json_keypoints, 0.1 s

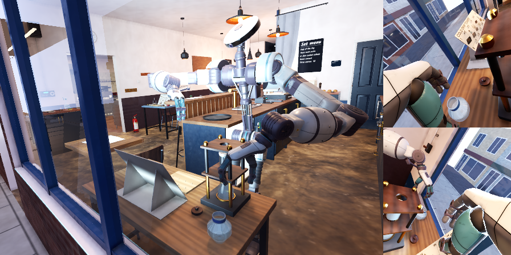R 547 -93 1156, 17 20 -97, 62 74 26, 33, tips 21 31 153, 34 85 154, 9 85 154. L 664 308 960, 6 -8 -100, -67 73 -10, 79, tips 21 -8 153, 34 -108 155, 9 -108 154. Base. Camera 1310 658 1338, -73 -65 -22, -65 76 -6
{"right": {"points": [526.6, -116.6, 1272.2, 530.2, -112.3, 1149.3, 563.4, -72.9, 1163.3], "thumb": [21.0, 31.3, 152.8], "index": [33.7, 85.2, 154.1], "middle": [8.8, 84.9, 154.2]}, "left": {"points": [656.7, 317.2, 1079.7, 630.9, 344.5, 955.4, 697.7, 271.8, 965.1], "thumb": [21.3, -8.3, 153.3], "index": [33.7, -107.9, 154.6], "middle": [8.7, -108.0, 154.5]}, "base": [0.0, 0.0, 0.000]}

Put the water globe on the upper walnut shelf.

{"right": {"points": [527.0, -115.8, 1270.9, 530.6, -111.8, 1148.1, 563.6, -72.4, 1161.9], "thumb": [21.2, 31.0, 152.8], "middle": [8.9, 85.4, 154.2]}, "left": {"points": [692.2, 297.2, 1041.9, 665.2, 328.6, 918.8, 731.1, 254.3, 925.6], "thumb": [21.3, -8.0, 153.2], "index": [33.6, -108.0, 154.6], "middle": [8.7, -108.2, 154.5]}, "base": [-0.1, 0.0, 0.000]}
